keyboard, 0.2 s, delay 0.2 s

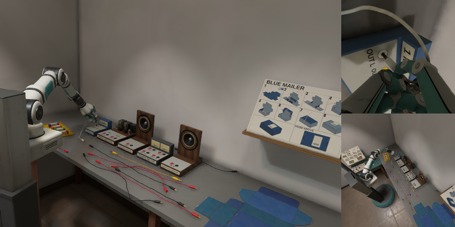R -510 688 1868, 54 78 32, 84 -53 -14, 18, tips 0 22 112, 8 -5 143, -15 -16 86, -6 5 142, -16 -5 147. Base. Camera 787, 3 30 95, 100 -9 0

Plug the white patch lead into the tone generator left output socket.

> f3 w1
